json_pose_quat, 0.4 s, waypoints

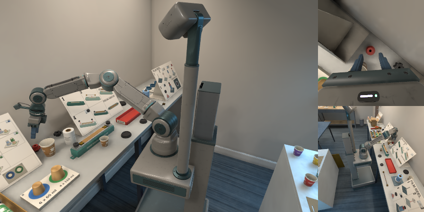R 720 239 112, 25 18 -95, 59 -81 0, 46. Base. Camera -176 815 694, 28 -85 -44, -95 -32 1
{"arm": {"position": [0.720, 0.239, 0.112], "rotation": [0.048, -0.939, -0.305, -0.151], "gripper": 0.046}, "base": [0.000, 0.000, 0.000]}

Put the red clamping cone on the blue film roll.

{"arm": {"position": [0.727, 0.243, 0.100], "rotation": [0.048, -0.939, -0.305, -0.154]}, "base": [0.000, 0.000, 0.001]}
